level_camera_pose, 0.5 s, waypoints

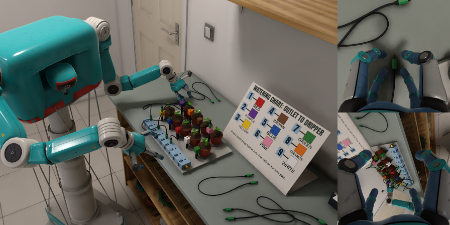R -73 756 807, 48 76 44, -77 12 63, 100, tips 0 -57 124, 57 0 123, 0 57 123, -57 0 123. L 93 961 1468, 52 85 3, 71 -42 -56, 40, tips 0 26 123, 27 0 123, 0 -27 123, -26 0 123. Base. Camera 1003, 0 59 81, 100 0 0
R482689452548576544423512563100t500500500i500500500m500500500r500500500 L523740617552585503571458444040t500500500i500500500m500500500r500500500 B500500500

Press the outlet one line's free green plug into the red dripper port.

R482689452548576544423512563101 L522740617568573512564450441040
